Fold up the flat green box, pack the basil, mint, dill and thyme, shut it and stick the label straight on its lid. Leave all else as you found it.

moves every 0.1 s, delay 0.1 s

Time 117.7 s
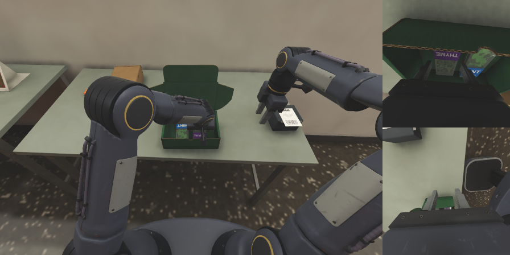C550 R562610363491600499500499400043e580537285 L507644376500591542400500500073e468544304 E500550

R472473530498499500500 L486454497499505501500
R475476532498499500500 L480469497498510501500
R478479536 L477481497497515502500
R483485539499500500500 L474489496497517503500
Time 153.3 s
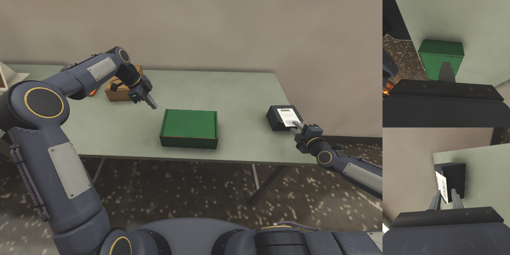C550 R613637374496534594501594466026e626573256 L459619383542591497506500600000e421551308 E500550

R500496502
R500496499
hold
R499500498
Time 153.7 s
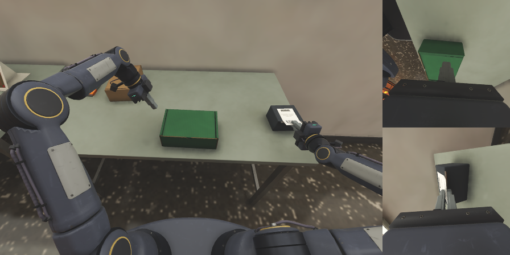C550 R613636377497533594501594467001e625572258 L459618383542591497506500600000e421551308 E500550

hold
hold
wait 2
R499490499 L518499498501499500500
R499478499 L534499497
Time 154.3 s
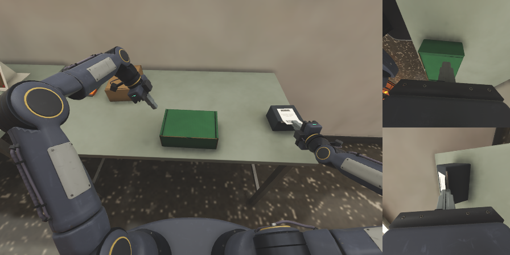C550 R613635377498533594501594467000e625572258 L459619383542591497506500600000e421551308 E500550

R497460497 L529499496
R494450492499500500500 L510500498
R481451485497501500500
R469462478496501500500
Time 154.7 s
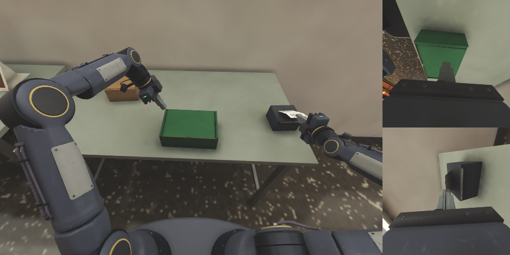C550 R612621376498534594501594466000e619562253 L469619382542591498505500600000e424550309 E500550

R460471474495502500500 L499499499
R459479473494503500500
R466486478495502500500
R478492485497501501500
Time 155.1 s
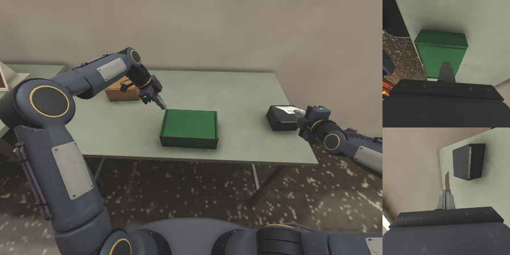C550 R598608366501541591500591459000e598540248 L469619382542591498505500600000e425550309 E500550

R484493489498501501500
R484492489498501500500
R484492489498501500500
R484492489498500500500
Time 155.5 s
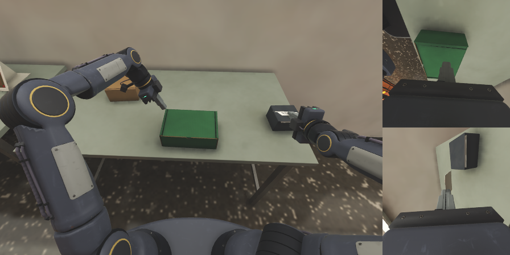C550 R590606361502545589499589455000e588534245 L469619382542591498505500600000e425550309 E500550

R483493489498500500500
R483493490499501500500
R483493491498501500500
R483493491
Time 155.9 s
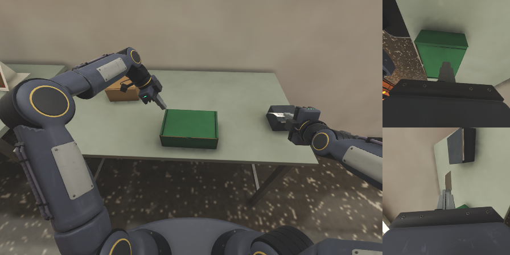C550 R583603357503548588498588452000e581531240 L469619382542591498505500600000e425550309 E500550

R483493491498500500500
R482494491498501500500
R478496493
R472498496
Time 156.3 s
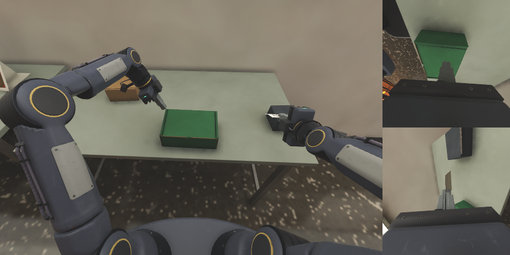C550 R578601354504550586497586450000e572529237 L469619382542591498505500600000e425550309 E500550

R469498497
R468500499501500500500
R464503503502500500500e477494512
R462507507503500499500e482495519
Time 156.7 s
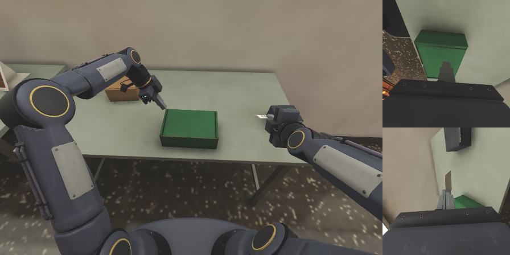C550 R565601352505551586497586449000e560526237 L469619382542591498505500600000e425550309 E500550

R461508508503499499500e485496522
R461508508503499500500
R460507508503499500500e472497523
R456509509503500500500e454500522
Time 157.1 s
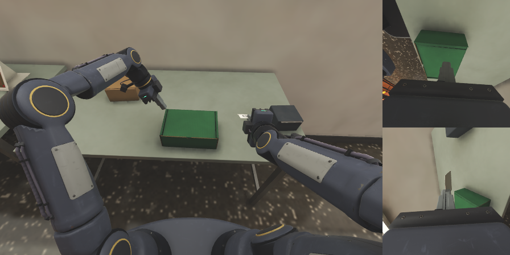C550 R549604356506547588498588453000e552524246 L469619382542591498505500600000e425550309 E500550

R449510511504499500500e442505522
R445512512504499500500e439510519
R445512512504499500500e439516514
R445512512504499500500
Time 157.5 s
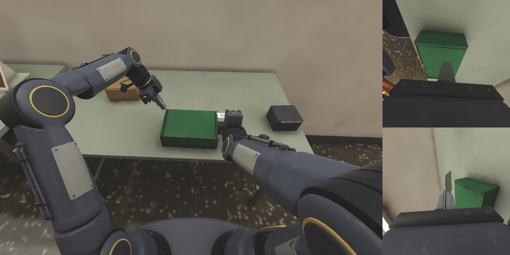C550 R529609361507542590498591458000e529526254 L469619382542591498505500600000e425550309 E500550

R447511511504499500500
R446511511504499500500e443531499
R445512512504499500500e446536496
R459509509503499500500e461530496
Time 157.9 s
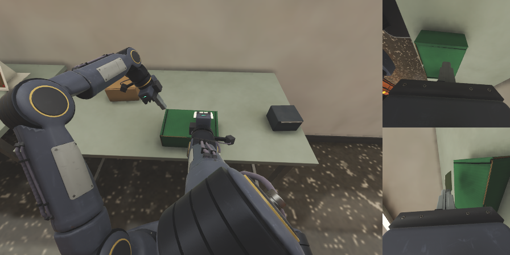C550 R507614366506537593498593463000e503538255 L469619382542591498505500600000e425550309 E500550

R480504503502499500500e482515498
hold
hold
hold
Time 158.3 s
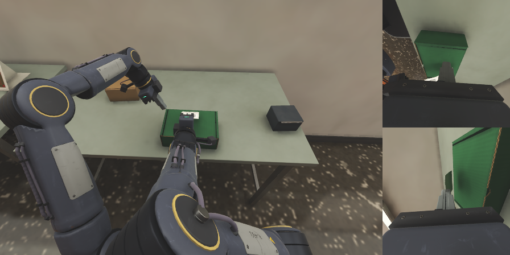C550 R496617368506534594499594466000e493546253 L469619382542591498505500600000e425550309 E500550

hold
L501499499
R503499499 L502499499
hold
